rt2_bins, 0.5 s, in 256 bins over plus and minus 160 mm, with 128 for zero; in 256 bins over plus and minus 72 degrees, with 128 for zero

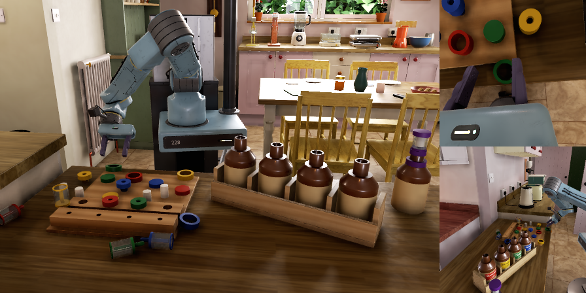R 384 -262 65, 71 -15 -69, -20 -98 1, 55. Base. Camera 1453 -63 464, -93 13 -35, 13 99 1

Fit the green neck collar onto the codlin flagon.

0 125 126 115 128 128 128 60 128 128 128
